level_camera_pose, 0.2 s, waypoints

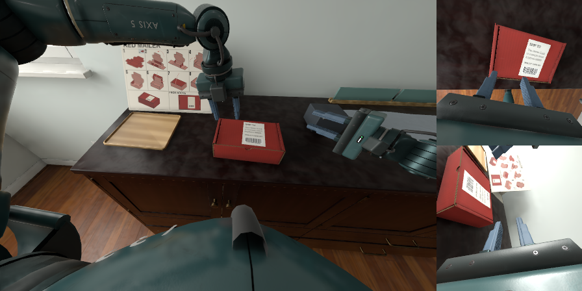R 274 244 336, -62 13 77, 4 -98 20, 30. L 25 245 364, 20 98 9, 97 -18 -18, 50. Base. Head 9 46. Camera 406, 0 72 70, 100 0 0
R568561334438513577504402520030 L506561341520598509597482482050 B500500500 E500500

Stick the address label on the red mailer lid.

L496557343527596509595475481050 E501500
